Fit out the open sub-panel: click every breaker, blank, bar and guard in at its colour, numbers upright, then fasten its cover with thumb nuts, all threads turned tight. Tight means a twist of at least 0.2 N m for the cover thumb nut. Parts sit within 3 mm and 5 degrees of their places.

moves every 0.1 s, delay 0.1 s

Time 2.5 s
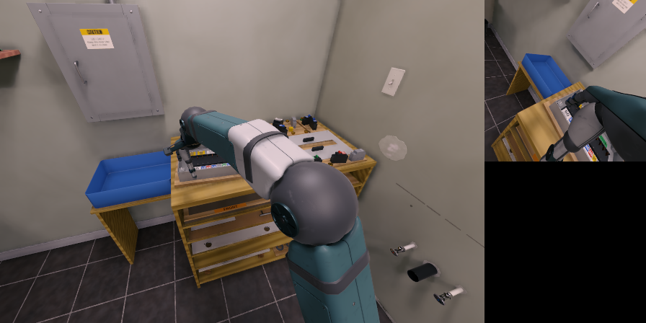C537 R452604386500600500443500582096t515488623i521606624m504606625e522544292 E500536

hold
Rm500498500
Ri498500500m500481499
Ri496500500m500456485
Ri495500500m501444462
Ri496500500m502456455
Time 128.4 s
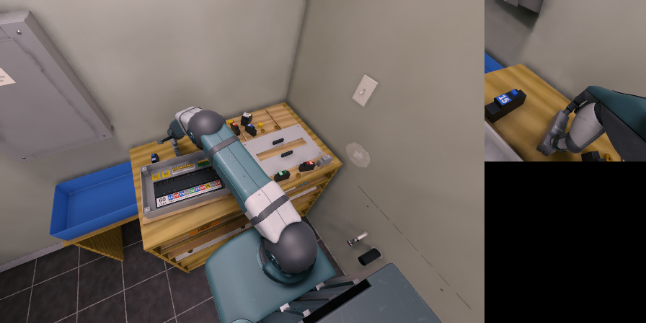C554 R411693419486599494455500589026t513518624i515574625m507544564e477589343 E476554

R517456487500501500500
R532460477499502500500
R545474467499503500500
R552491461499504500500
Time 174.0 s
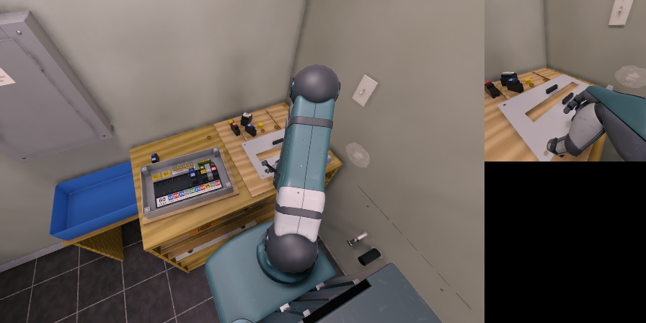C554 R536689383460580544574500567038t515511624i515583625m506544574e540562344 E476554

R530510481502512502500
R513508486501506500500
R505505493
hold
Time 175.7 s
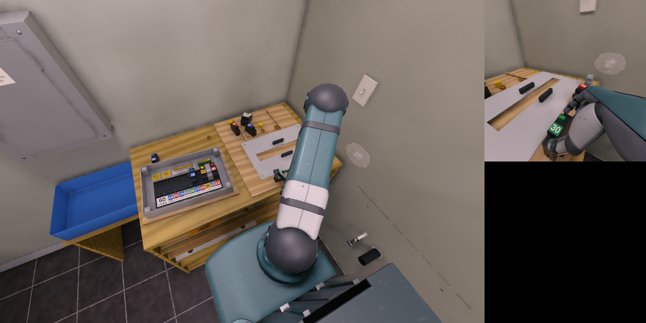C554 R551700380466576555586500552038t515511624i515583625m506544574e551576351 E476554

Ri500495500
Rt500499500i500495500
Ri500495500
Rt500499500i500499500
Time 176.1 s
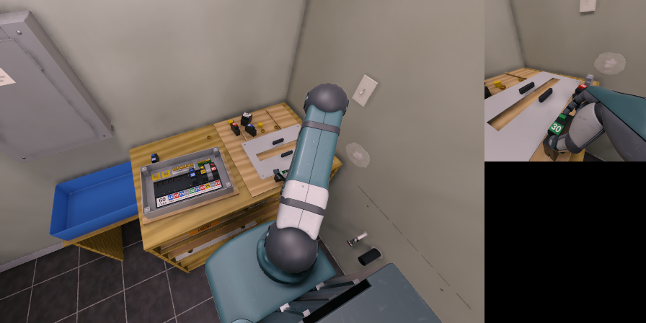C554 R551700380466576555586500552030t515516624i515577625m506544574e551576351 E476554

Rt500505500i500497500m500500499
Rt501509499i501494499m500500497
Rt501511499i501491499
Rm500500497
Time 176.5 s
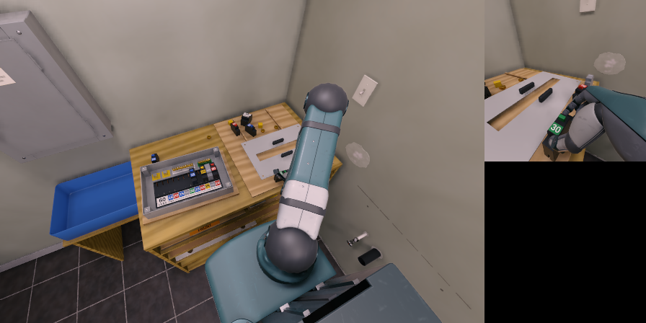C554 R551700380466576555586500552028t515517624i515575625m506544573e551576351 E476554

Rt501511498i501489498m500500497
Rm500500497
Rm500500497
R500501500t501511499m500500497
R500504500498498499500
R500507501495496496500m500500497
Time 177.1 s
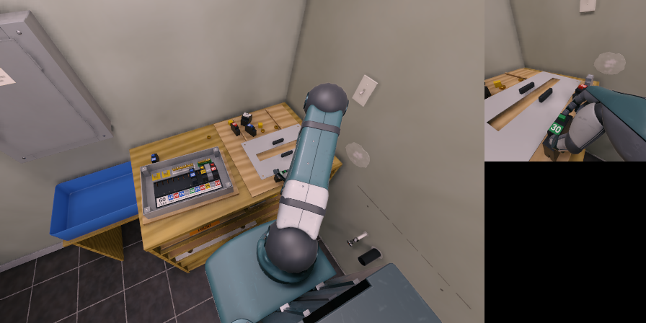C554 R551700380467576555586500552027t515517624i516574625m506544568e551576351 E476554

R499506504488489491500
R498504506482482487500t497511499m500500497
R497503506480477483500t497512498m500501498
R496503505481474482500
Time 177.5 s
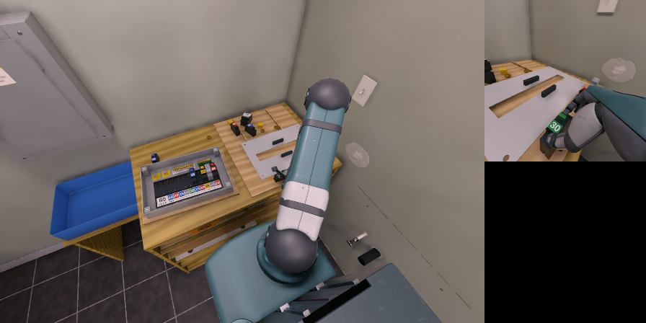C554 R551701381470587539577499564027t520517624i516574625m506544565e549570348 E476554

R496504504484472482500
R495504503487472482500t493511498m500500499
R495505502490477486500
R497504501494484490500t493507499i501491499
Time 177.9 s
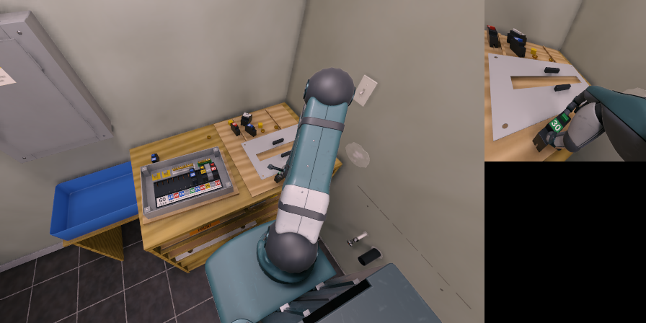C554 R551701382485598509548499588027t522518624i515575625m506545563e546562343 E476554

R498502499497491494500t498502500i500497500
R498500499t502499500i500501500m500500501
R499499499t503498500i500502500
R499499499500501501500
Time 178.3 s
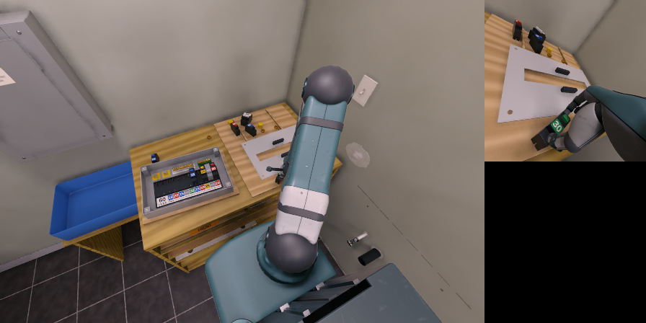C554 R550700381494600503534500594028t520517624i514576625m506545563e544561342 E476554

R501500499503508505500
R502500499505515509500
R503500498506519512500t498499500m500500502
R503500498506518512500t493504500i500496500m500499511
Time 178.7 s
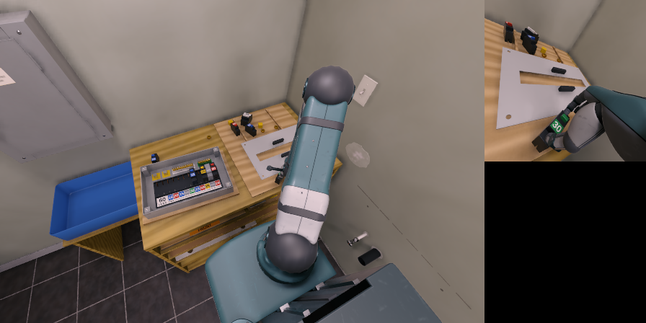C554 R550700381489599506542499591030t522516624i515578625m506545563e545561343 E476554

R502500499504512507500
R501500500502504502500i500496500
Rt499501500i501498500
R500500499500500500500t501505500i501494500m500500499
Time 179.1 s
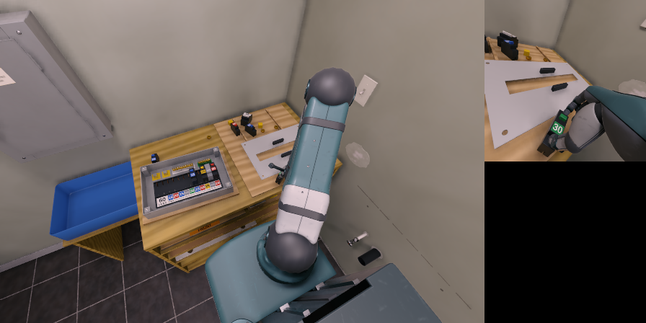C554 R551700381478596516559500580027t516517624i515576625m506544573e547562343 E476554

Rt501509499i501490499m500500497
R500499500t501510499
R500494500t501512498i501489498m500500497
R500487500m500500497
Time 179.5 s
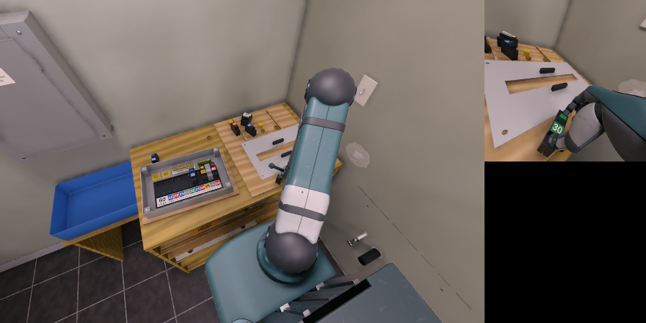C554 R551700381478596516560500580026t517518624i515575625m506544572e547562343 E476554

R500482500m500500497
R500482500m500500497
R500488500
Rt501511498i501489498m500500497
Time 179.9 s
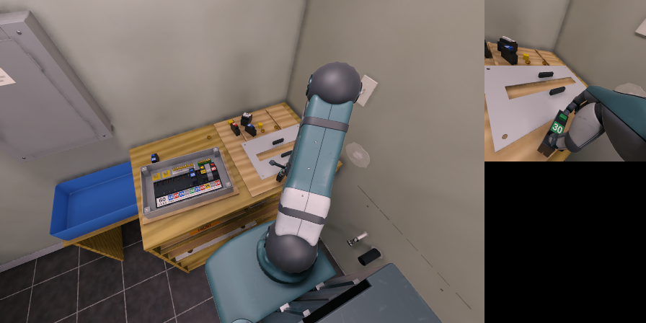C554 R551694381478596516559500580026t517519624i515575625m506544568e545556338 E476554

hold
hold
R492497500500498500500t501511498m500500497
R481493499500495500500
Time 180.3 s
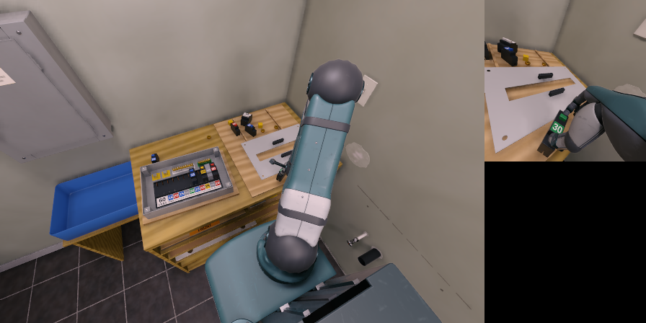C554 R551693381478596516559500580026t517519624i514575625m507544566e545555337 E476554

R463488499500490500500
R447484498500486500500
R437481498500483501500
R432480497500482501500
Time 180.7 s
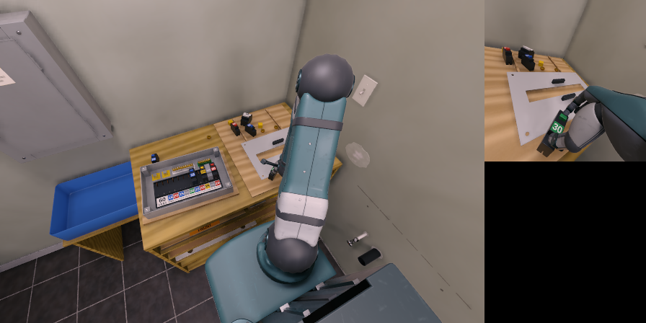C554 R537688380477596513548500588026t518519624i514575625m507544563e536551335 E476554

R429479498500481501500
R428479497500481501500
R427478497500481501500
R427478497500481501500
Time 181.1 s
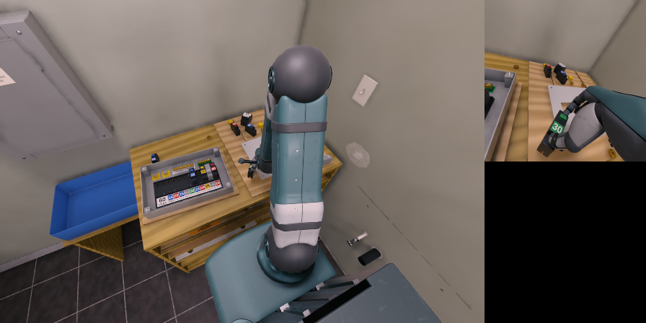C554 R509680379474596506523500597026t518519624i514575625m507544563e522544326 E476554

R427478497500482501500
R426478497500482501500
R426479496499483501500t502511498m500501500
R427479496499484501500
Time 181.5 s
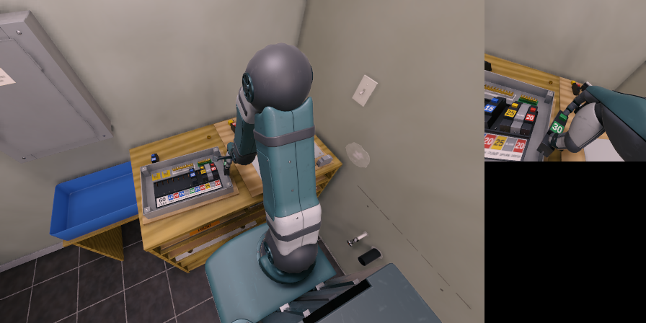C554 R480671378473596499497500600026t518519624i514575625m507544563e512540317 E476554

R427481496500485501500
R427486496500486501500
R432507495500488501500
R442529496500490501500
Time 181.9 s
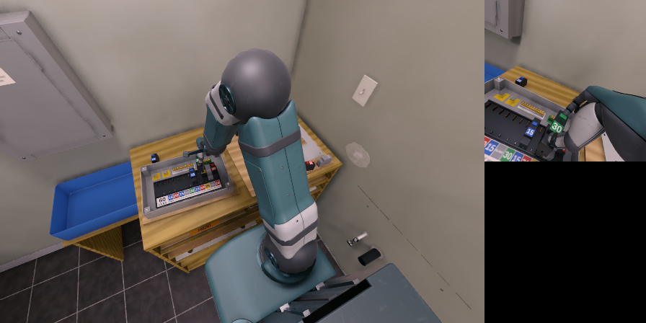C554 R451664376474596492475501597026t519519624i514575625m507545563e503540313 E476554

R462548497500494501500
R482555498
R494545498
R499530499
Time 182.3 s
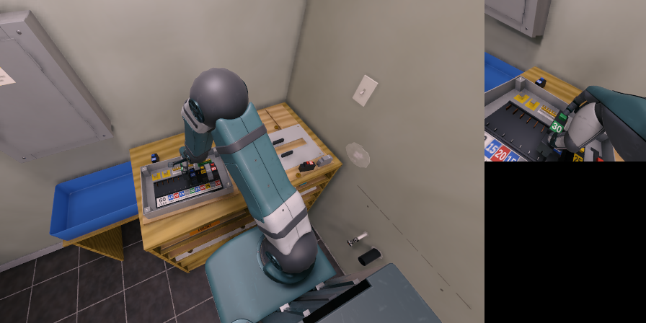C554 R435680375474596489466501594026t519519624i514575625m507545563e489553323 E476554

R500514500
R501504500500500500500
R500500500t499511498
hold
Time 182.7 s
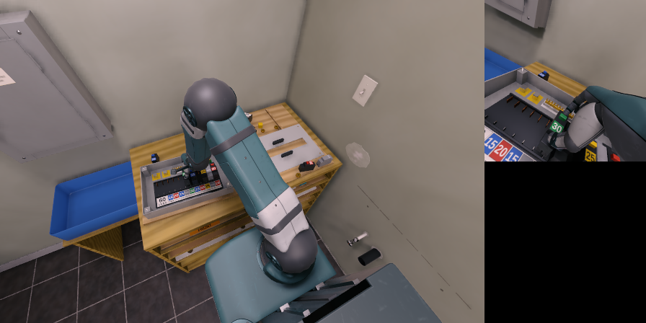C554 R434689375473596489466501594026t519519624i514575625m507545563e485559327 E476554

hold
R502503500502497498500
R504507501503495497500
R503511501
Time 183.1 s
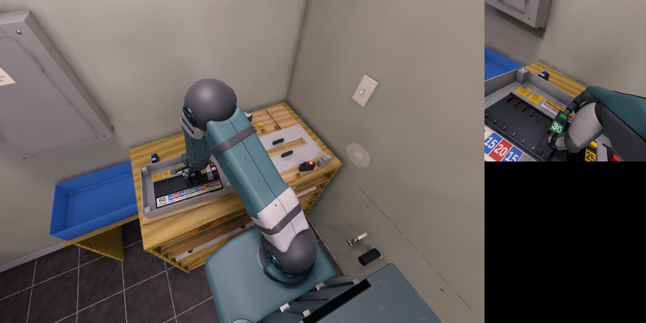C554 R434689375474596489465501594026t519519624i514575625m507545563e485559327 E476554

R501512500501499499500
hold
hold
R501502500500500500500
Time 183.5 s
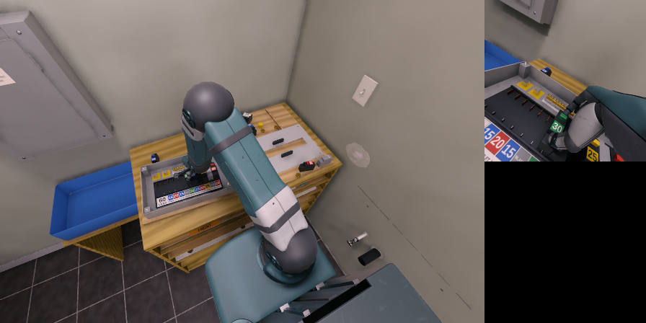C554 R435693375477597491461499592026t519519624i514575625m507545563e484562329 E476554

hold
hold
R500506500
R501510500
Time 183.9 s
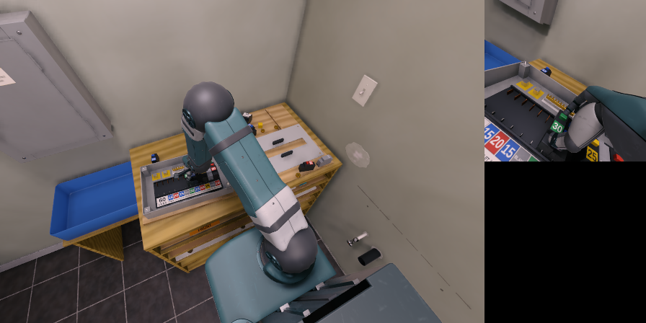C554 R435693376477597491461499592026t519519624i514575625m507545563e484562330 E476554

R501512500
R501513500
R501511500t497511499
R501510500
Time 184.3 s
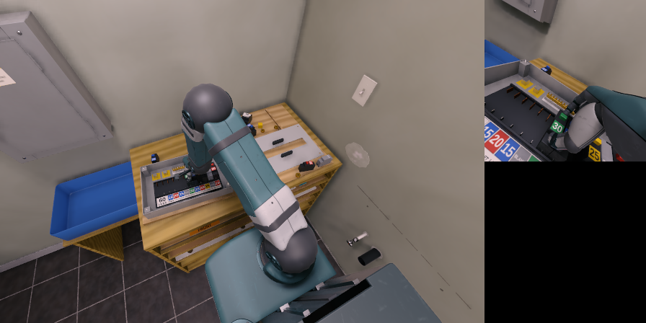C554 R435695376477597492461499592026t519519624i515574625m507545563e483564331 E476554

R501506500
R501502500
R501501500
R501500500
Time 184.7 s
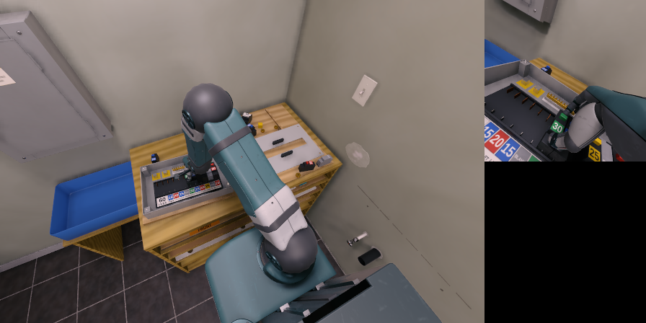C554 R435695376477597491462499592026t518519624i514574625m507545563e483563330 E476554

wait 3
Rt499506499i501494499
Rt500499500i500499500
Rt500498500i500502500
Rt500496500i500504500
R500501500t499494500i500506500m500499503
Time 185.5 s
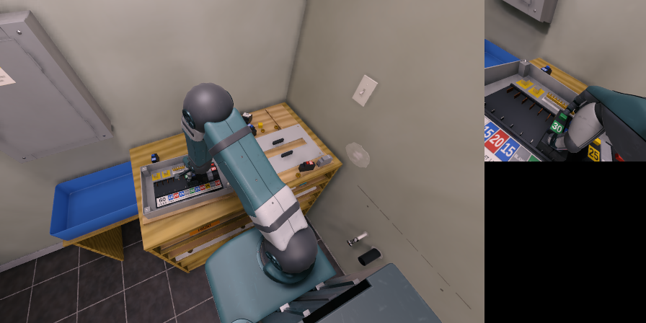C554 R436695376477597491462499592028t519517624i514576625m507545563e483563330 E476554

Rt498494500i501506500m500499506
Rt496494500i500503500
Rm500500506
Rt496496500m500500506
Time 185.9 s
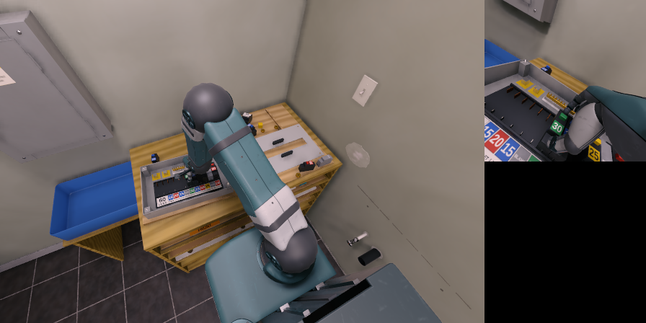C554 R436695376477597491461499592035t518513624i515582625m507544568e483563330 E476554

Rt496497500
Rt499500500i501500500
Rt501502500
Rt502501500i501499500
R500496500t501505500i500495500m500500499
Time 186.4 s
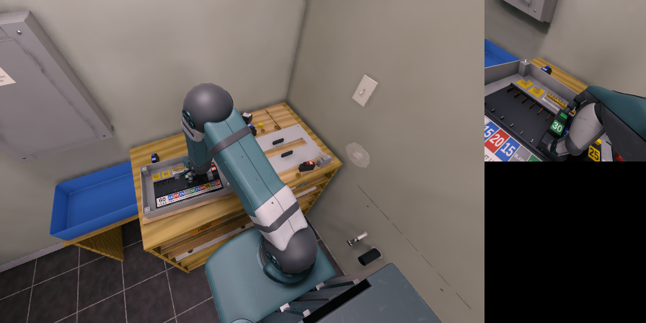C554 R436695376477597491461499592037t514510624i515582625m506544574e483563330 E476554

R500488500t501501500i500500501m500500501
R508480501501500499500t500510500i500495500
R522474503502500498500t500504500i500495500
R539478505504500496500t500504500i500495500
